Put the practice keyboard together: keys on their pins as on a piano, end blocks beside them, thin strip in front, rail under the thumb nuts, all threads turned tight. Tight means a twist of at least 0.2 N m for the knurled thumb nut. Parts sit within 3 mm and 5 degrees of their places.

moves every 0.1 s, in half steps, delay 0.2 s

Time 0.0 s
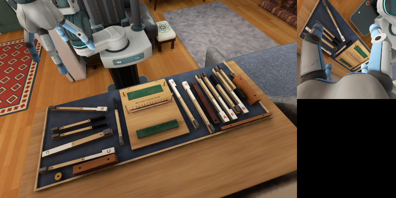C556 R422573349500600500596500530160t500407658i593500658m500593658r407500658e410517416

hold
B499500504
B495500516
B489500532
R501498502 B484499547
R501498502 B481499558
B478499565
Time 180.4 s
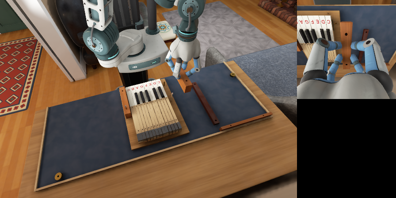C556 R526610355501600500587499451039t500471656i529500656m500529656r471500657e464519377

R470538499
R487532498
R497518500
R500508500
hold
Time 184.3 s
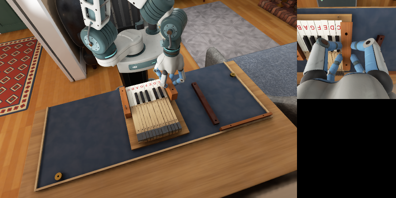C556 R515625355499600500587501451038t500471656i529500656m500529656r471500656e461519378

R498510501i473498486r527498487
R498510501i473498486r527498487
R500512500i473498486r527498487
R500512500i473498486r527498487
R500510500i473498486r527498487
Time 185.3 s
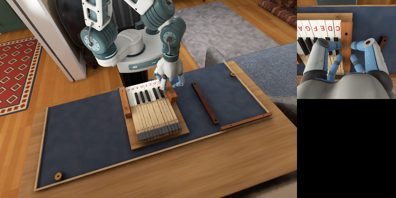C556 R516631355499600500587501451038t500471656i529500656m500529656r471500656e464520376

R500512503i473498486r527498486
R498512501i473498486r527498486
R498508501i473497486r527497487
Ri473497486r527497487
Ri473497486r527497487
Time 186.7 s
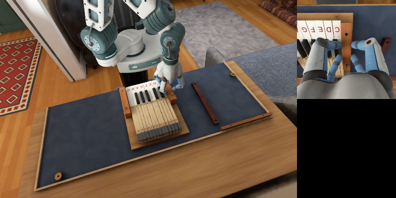C556 R515634355499600501587501451045t500468656i532500657m500532657r468500657e466521375

Rt500499500i502500500m500501500r498500500
R502498499t500497501i503500501m500502501r497500501
R500486500m500503501
R501470502i502500501r498500501
R504446499500502500500t500498500i502500500r498500500
R509428495500504500500t500504500i495500500m500496500r505500500
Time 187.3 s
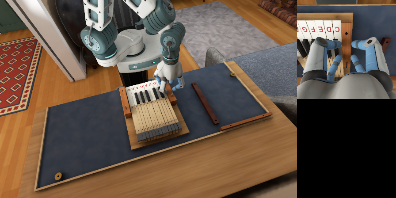C556 R515633355499600501587501451049t500466657i534500657m500534657r466500657e465521376

R528434487500514500500r505500500
R550458476500526500500m500495500
R577488463501538502500t500504500i495500500m500495500r505500500
R593508455501548502500t500504500i496500500m500496500r504500500
R605516450500554500500t500504500m500496500
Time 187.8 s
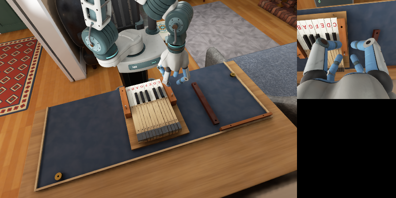C556 R521619353500600500582500442043t500469657i530500658m500531657r469500657e463519376

R609518449499556498500t500503499i493500498m500494498r507500498
R609518449499558498500t500501500i499500500m500499500r501500500
R609520449499558498500t500504498i492500497m500493497r508500497e594548459
R610520448499556498500t500500501i502500501m500501501r498500501
R610520448499556498500m500502501
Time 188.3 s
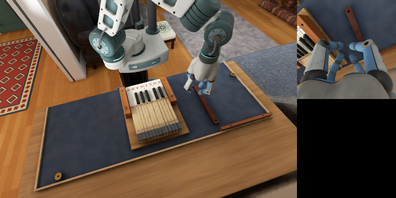C556 R547622340499600501546502411032t500474657i524500657m500525656r476500657e487527365

R610518448499556498500
R609518449499558498500
R608518447496558498500i501500500
R608520447496556498500
R602520453499552498500
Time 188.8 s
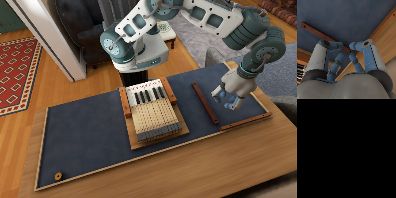C556 R575627327499600502497502400033t500474658i526500658m500526657r474500657e513541354

R590522457499546498500
R566532467499534498500
R544544481497522497500
R521540490
R507528496499504498500
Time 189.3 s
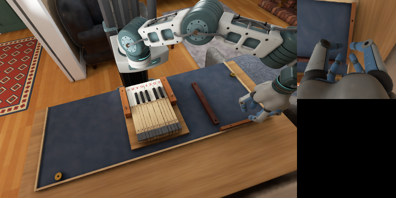C556 R599633315500600502455501410033t500474658i526500657m500526657r474500657e537557349

R502514499
hold
hold
hold
hold
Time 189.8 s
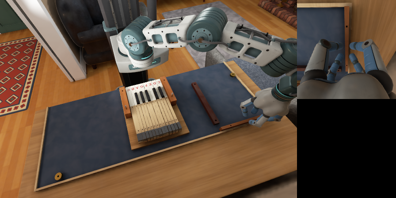C556 R602639314500600501451501413033t500474658i526500657m500526657r474500657e540562349

R500512500
R499524498
R499530498e502518496
R499528498t500505500i495500500m500496500r505500500e502518496
R500520500e499514498
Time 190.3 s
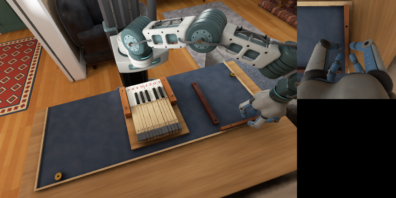C556 R602642314500600501451501413033t500474658i526500657m500526657r474500657e540562348

R500512500t500505500i495500500m500495500r505500500
R500504500t500505500i495500500m500495500r505500500
Rt500505500i495500500m500496500r505500500
Rt500501500i499500500m500495500r501500500
Rt500505498i493500497m500494497r507500497
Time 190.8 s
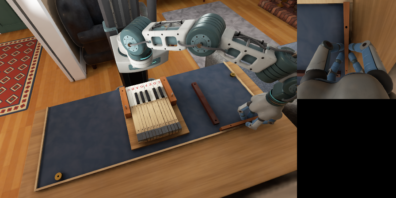C556 R602646314501600501451501413022t500480658i521500658m500521657r480500658e540565348

Rt500512493i482500490m500483490r518500490
Rt500519489i472500483m500474483r528500483
R500500500t500519489i472500482m500473483r528500482
R500492500r527500483
R500478500t500517490
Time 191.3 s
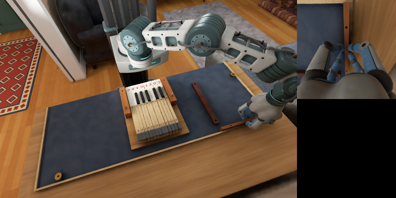C556 R602646314501600501451501413016t500483656i518500657m500518656r483500657e540565348

R496458501
R493436504
R474430512
R447444527
R416462540
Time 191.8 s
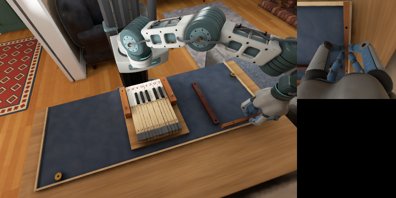C556 R601636314501600501451501413016t500483656i518500656m500518656r483500656e538561348

R394470551
R382474559
R378476560e382432535
R378476560
R379476559501500502500
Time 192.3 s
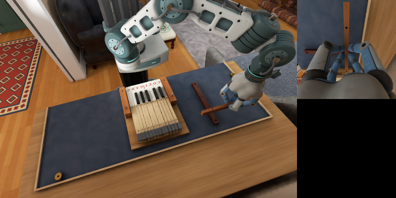C556 R576627326501600500451501413016t500483656i518500656m500518656r483500656e516541354

R380476560
R380478560
R378482560
R378490560
R378496560
